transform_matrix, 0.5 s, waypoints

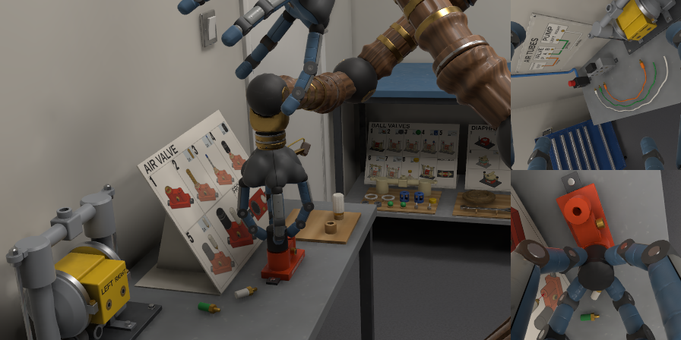R 622 192 97, 0 0 -100, -15 99 0, 36, tips 0 -28 179, 28 -1 178, 0 28 178, -27 0 178. L 647 462 506, 74 28 -61, 2 -92 -40, 195, tips 0 110 179, 110 0 179, 0 -110 179, -110 0 179. Camera 548 1585 705, 7 -94 -32, -100 -5 -7
right matrix: -0.989 -0.145 0.002 0.622 -0.145 0.989 0.003 0.192 -0.002 0.003 -1.000 0.097; gripper: 0.036; thumb: 0.000 -0.028 0.179; index: 0.028 -0.001 0.178; middle: 0.000 0.028 0.178; ring: -0.027 0.000 0.178
left matrix: 0.676 0.017 0.736 0.647 -0.285 -0.916 0.283 0.462 0.679 -0.401 -0.614 0.506; gripper: 0.195; thumb: 0.000 0.110 0.179; index: 0.110 0.000 0.179; middle: 0.000 -0.110 0.179; ring: -0.110 0.000 0.179

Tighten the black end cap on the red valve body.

right matrix: -0.643 0.766 -0.001 0.621 0.766 0.643 -0.005 0.193 -0.003 -0.004 -1.000 0.098; gripper: 0.021; thumb: 0.000 -0.013 0.171; index: 0.009 0.001 0.168; middle: 0.000 0.006 0.168; ring: -0.008 -0.002 0.168
left matrix: 0.676 0.017 0.737 0.647 -0.285 -0.916 0.283 0.462 0.679 -0.402 -0.614 0.506
